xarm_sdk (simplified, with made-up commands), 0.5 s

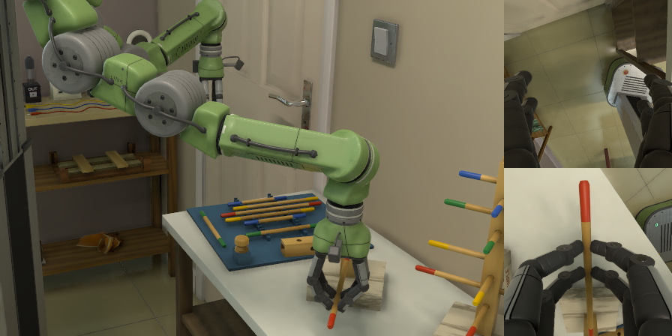R 584 -361 96, -1 1 -100, -97 26 1, 4, tips 19 -11 146, 18 9 145, -18 10 145, -18 -10 146. L 332 477 188, 0 0 -100, 13 -99 0, 126, tips 18 74 147, 18 -74 147, -18 -74 147, -18 74 147. Base. Camera 414 -1392 712, 2 94 -35, 100 -1 3
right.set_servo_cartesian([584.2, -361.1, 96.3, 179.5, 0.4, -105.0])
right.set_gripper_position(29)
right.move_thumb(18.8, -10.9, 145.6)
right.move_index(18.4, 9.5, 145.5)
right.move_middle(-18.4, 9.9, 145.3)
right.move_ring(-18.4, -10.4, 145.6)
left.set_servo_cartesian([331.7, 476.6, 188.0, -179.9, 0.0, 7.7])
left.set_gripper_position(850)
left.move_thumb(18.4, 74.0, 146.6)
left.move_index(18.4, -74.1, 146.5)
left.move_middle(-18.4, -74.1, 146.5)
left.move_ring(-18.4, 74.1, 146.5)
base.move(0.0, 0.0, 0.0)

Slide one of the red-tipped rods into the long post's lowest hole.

right.set_servo_cartesian([590.6, -341.5, 96.9, 179.9, 0.8, -104.9])
right.set_gripper_position(0)
right.move_thumb(18.8, 1.1, 140.4)
right.move_index(18.4, -7.2, 137.1)
right.move_middle(-18.4, -6.2, 137.8)
right.move_ring(-18.4, 7.5, 136.8)
left.set_servo_cartesian([331.5, 476.7, 188.0, -179.9, -0.1, 7.7])
